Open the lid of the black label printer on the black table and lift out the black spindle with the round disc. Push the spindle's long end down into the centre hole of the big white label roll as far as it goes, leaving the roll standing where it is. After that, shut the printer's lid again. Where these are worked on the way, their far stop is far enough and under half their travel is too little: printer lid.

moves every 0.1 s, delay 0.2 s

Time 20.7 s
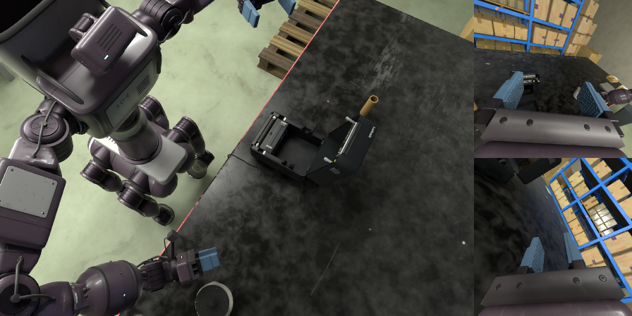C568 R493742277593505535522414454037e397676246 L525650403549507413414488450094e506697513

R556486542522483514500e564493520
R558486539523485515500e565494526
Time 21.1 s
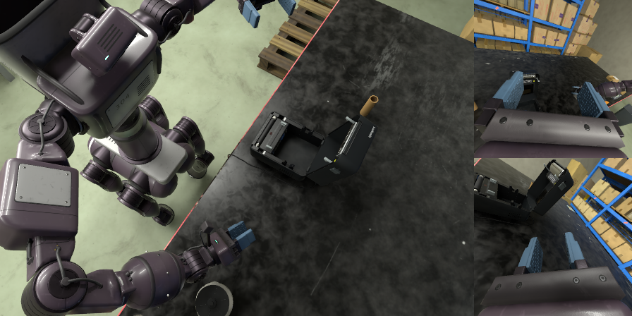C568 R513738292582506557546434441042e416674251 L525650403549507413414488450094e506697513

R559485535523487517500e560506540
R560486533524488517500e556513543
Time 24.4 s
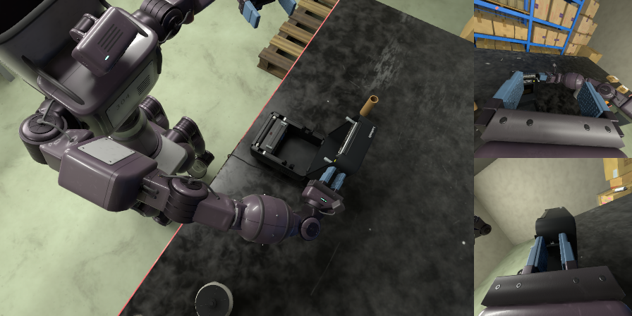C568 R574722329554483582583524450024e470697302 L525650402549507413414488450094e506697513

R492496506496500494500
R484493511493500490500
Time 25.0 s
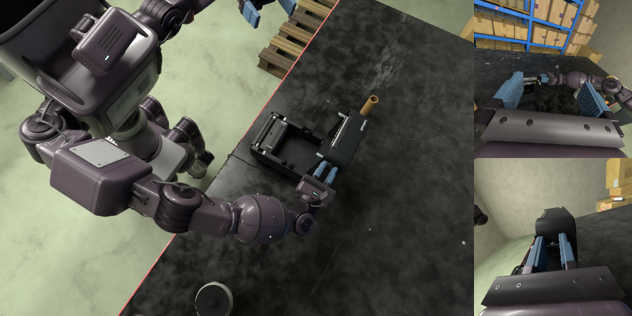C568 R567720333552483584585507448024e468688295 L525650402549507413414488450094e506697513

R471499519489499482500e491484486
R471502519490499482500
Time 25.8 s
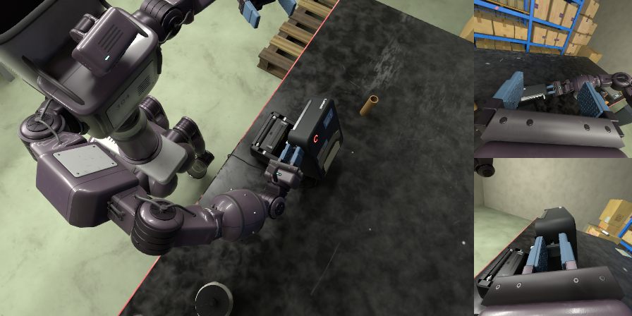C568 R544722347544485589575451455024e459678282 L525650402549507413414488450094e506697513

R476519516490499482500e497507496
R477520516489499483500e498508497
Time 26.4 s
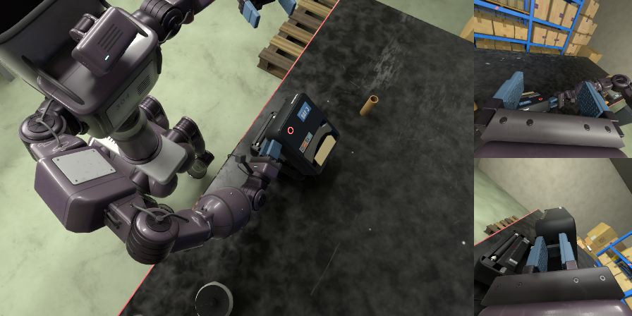C568 R528735357538490592548417471024e456684277 L525650402549507413414488450094e506697513

R485529512489500483500
R486530511490499483500
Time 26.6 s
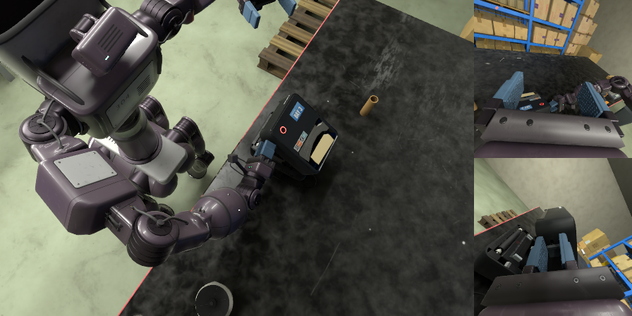C568 R525740359538492592537410477024e455688277 L525650402549507413414488450094e506697513

R488531510490499483500
R490530509490499484500
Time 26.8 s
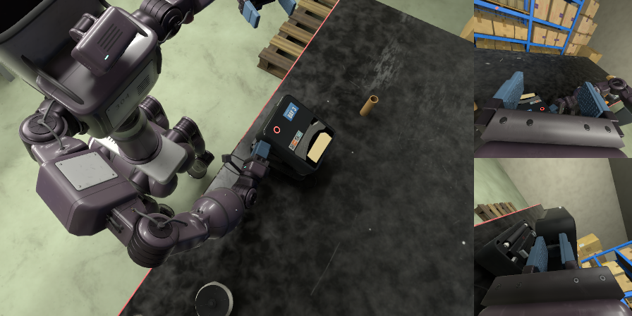C568 R523745360537494593529406483024e455690276 L525650402549507413414488450094e506697514

R492528509491500486500
R494523507493500489500
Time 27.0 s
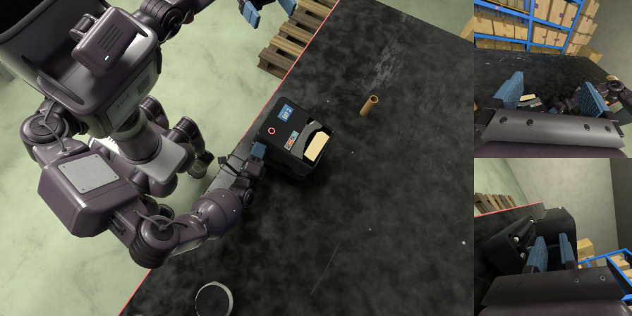C568 R520751361536496593517402489024e454695276 L525650402549507413414488450094e506697513

R496517505495500491500
R497512503496500494500
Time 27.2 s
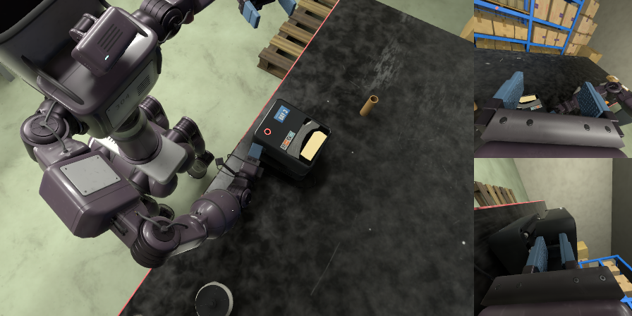C568 R519756363536498593508400495024e454699277 L525650402549507413414488450094e506697513

R498511503496500495500
R501510501497500496500
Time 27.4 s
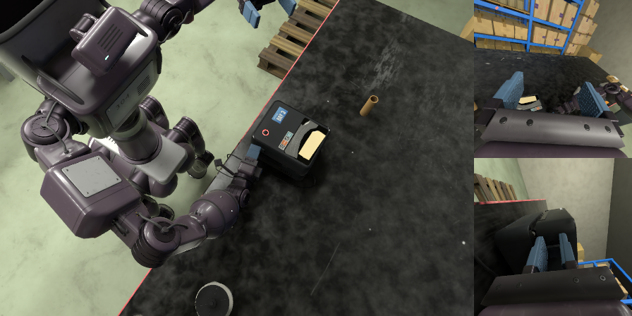C568 R518759363536499593502400498024e454702277 L525650402549507413414488450094e506697513

R505506499
R505506499
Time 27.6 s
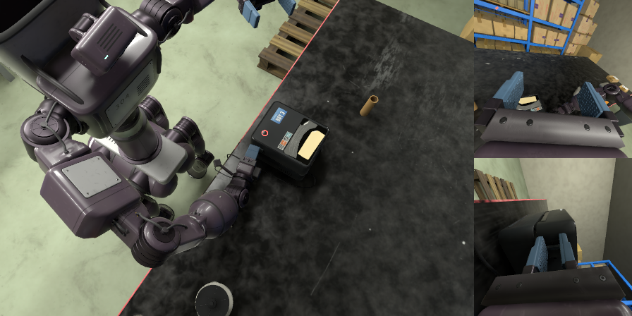C568 R518760364536500593498400500024e453703277 L525650402549507413414488450094e506697514

hold
hold
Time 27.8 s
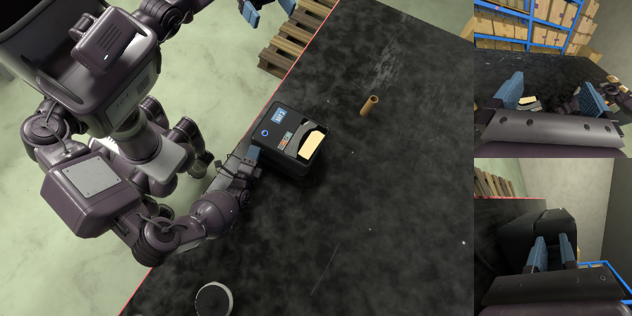C568 R518760363536499593497400500024e453704277 L525650402549507413414488450094e506697514

hold
R503506500498500501521
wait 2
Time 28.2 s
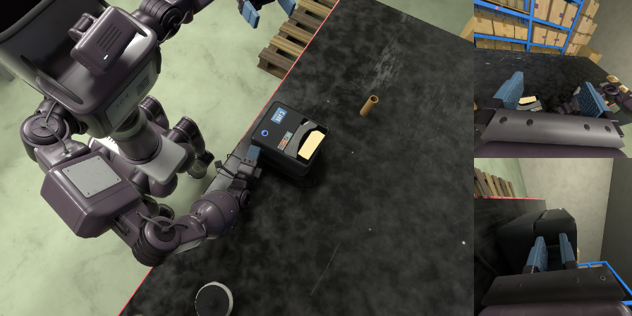C568 R518760363535498594496400500024e454704278 L525650402549507413414488450094e506697514

R503506500498501502500
hold
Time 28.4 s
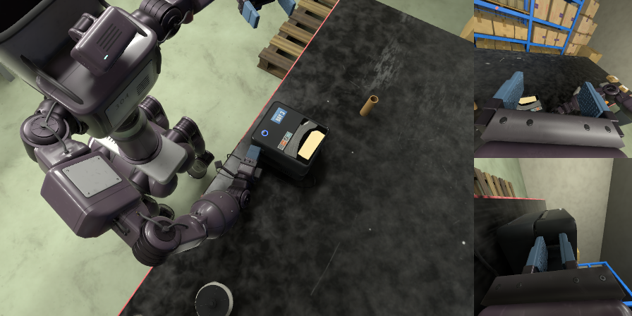C568 R518760363535498594496400500024e454704278 L525650402549507413414488450094e506697514

hold
hold
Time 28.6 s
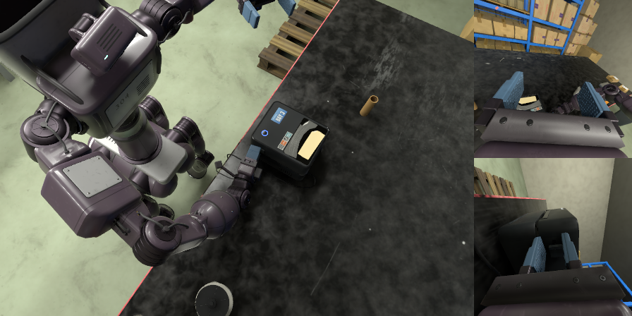C568 R518762363535500594497400501038e454704278 L525650402549507413414488450094e506697513

hold
R499500495
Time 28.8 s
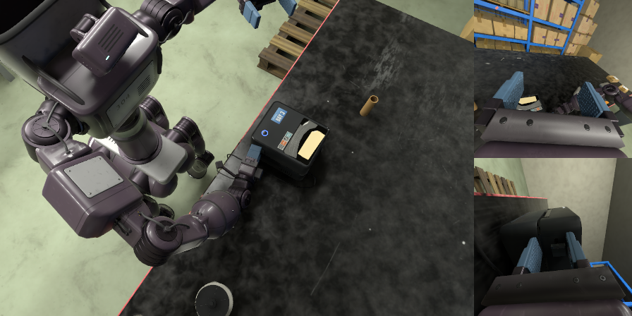C568 R519762363535500593497400501045e454704278 L525650402549507413414488450094e506697513

R496497487
R492491478500500500535e492485487
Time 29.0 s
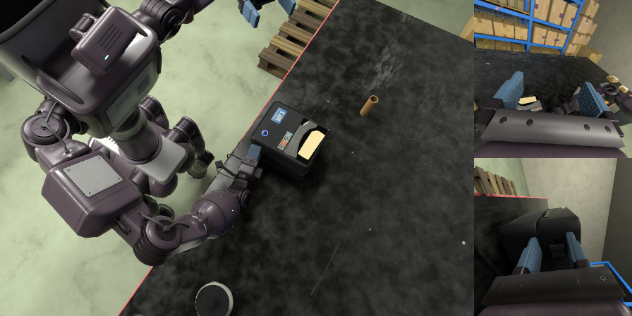C568 R519762363536501593498400502045e454704278 L525650402549507413414488450094e506697513

R490483473
R491476473500500500540
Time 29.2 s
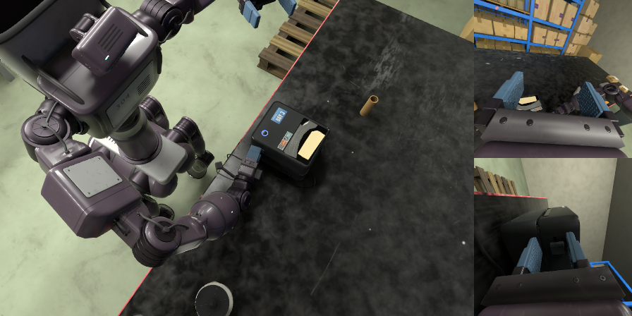C568 R518761361536501593498400502045e453703277 L526650402549507413414488450094e506697513

R492471479500500500540
R494473485500500500531
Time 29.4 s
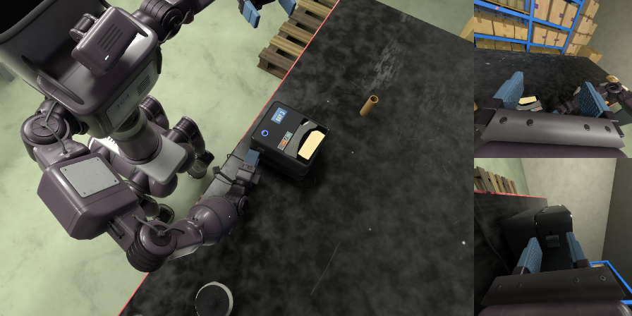C568 R516758356536501593498400502049e451699273 L525650402549507413414488450094e506697513

R496477490
R498485494
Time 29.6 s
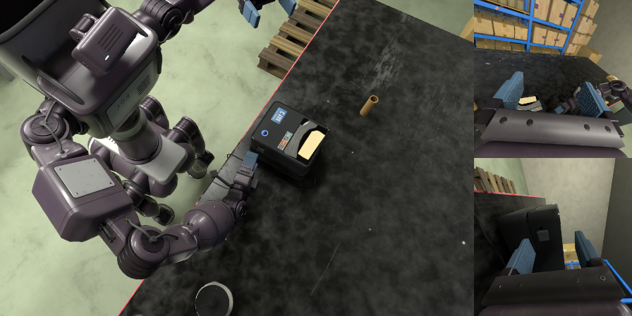C568 R515753351536501593498400502077e448693270 L525650402549507413414488450094e506697513

R499493498
hold
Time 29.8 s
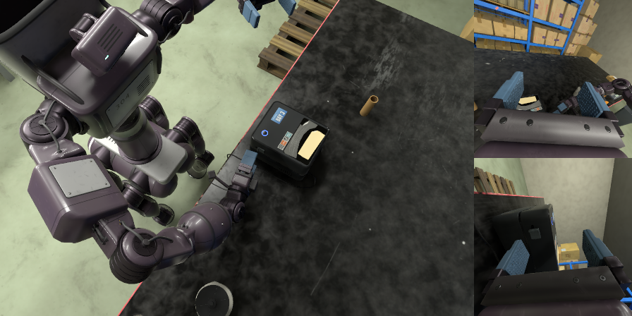C568 R514748349536501593498400502094e446689267 L525650403549507413414488450094e506697513

hold
hold
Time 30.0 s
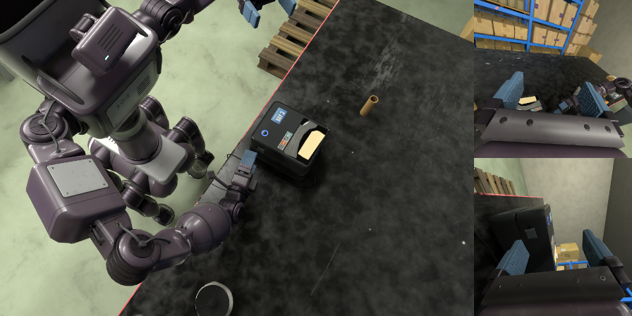C568 R513746348536501593498400502094e445688267 L525650402549507413414488450094e506697513

hold
hold
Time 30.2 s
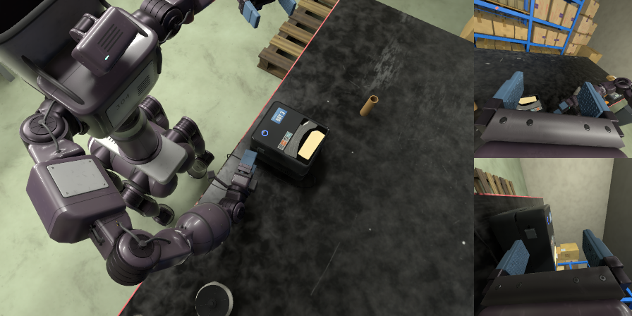C568 R513746349536501593498400502094e445688267 L525650402549507413414488450094e506697513

hold
hold
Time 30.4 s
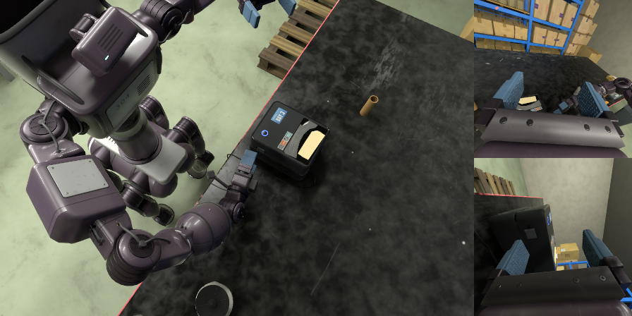C568 R513746349536501593498400501094e445688267 L525650402549507413414488450094e506697513

hold
hold
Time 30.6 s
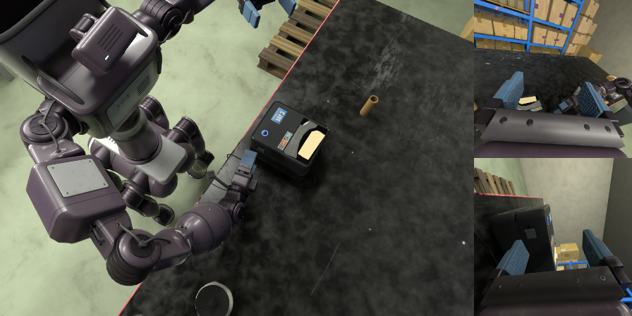C568 R513746349536501593498400501094e445688267 L525650402549507413414488450094e506697513

hold
hold
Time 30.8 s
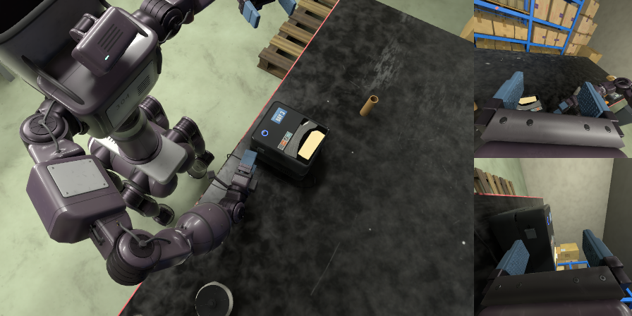C568 R513746349536501593498400501094e445688267 L525650402549507413414488450094e506697513

done
